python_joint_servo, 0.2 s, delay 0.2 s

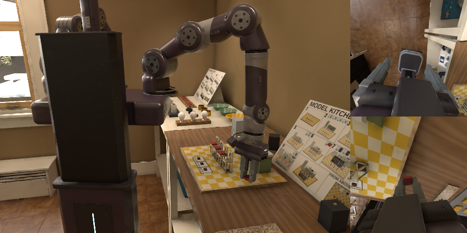R joints 112 57 6 113 -44 8 -23, -85 -496 63, -8 6 -99, -70 -71 1, 23. L joints -13 35 23 94 0 28 13, 451 98 163, 0 0 -100, 0 -100 0, 94. Torso joints 824. Base. Camera -847 -325 493, 96 9 -28, 8 -100 -2
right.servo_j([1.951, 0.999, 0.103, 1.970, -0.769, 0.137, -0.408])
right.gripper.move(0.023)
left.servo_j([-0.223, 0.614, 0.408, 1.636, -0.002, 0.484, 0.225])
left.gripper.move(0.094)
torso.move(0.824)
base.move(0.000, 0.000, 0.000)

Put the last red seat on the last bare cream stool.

right.servo_j([1.790, 0.654, 0.272, 2.208, -0.481, 0.054, -0.182])
right.gripper.move(0.011)
left.servo_j([-0.225, 0.614, 0.407, 1.636, -0.002, 0.486, 0.227])
